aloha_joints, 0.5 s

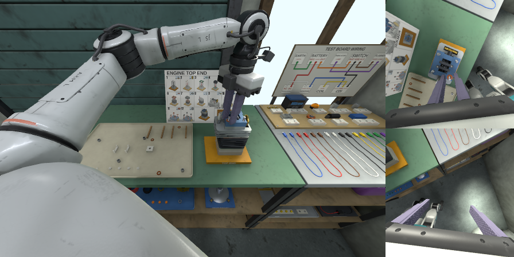R joints -27 129 46 102 -54 93 -142, 405 -302 299, 0 0 -100, 0 -100 0, 128. L joints 106 28 -92 79 -77 98 26, 522 146 221, 0 0 -100, -44 -90 0, 26. Torso joints 389. Base. Head 34 42. Camera 139 47 505, 62 42 -67, 56 -83 0
[1.851, 0.480, -1.600, 1.373, -1.348, 1.715, 0.452, 0.20, -0.477, 2.258, 0.798, 1.785, -0.942, 1.618, -2.486, 1.00, 0.389, 0.000, 0.000, 0.000, 0.593, 0.731]

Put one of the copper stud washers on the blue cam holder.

[1.905, 0.540, -1.570, 1.387, -1.317, 1.790, 0.391, 0.23, -0.477, 2.261, 0.799, 1.785, -0.940, 1.618, -2.483, 1.00, 0.389, 0.000, 0.000, 0.000, 0.593, 0.731]
